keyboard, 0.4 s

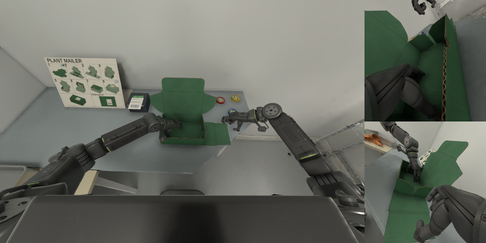R 242 548 335, -28 95 -12, -83 -18 53, 31, tips 13 9 91, 13 70 91, 5 36 62, -8 34 56, -18 33 50. L -47 626 352, 2 100 3, -81 3 -58, 81, tips 13 11 103, 18 -89 104, 4 -89 105, -11 -90 102, -23 -88 86. Base. Head 0 56. Camera 638, 0 83 56, 100 0 0

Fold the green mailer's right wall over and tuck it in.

R> d13 f38 w9 i9 q7 l3
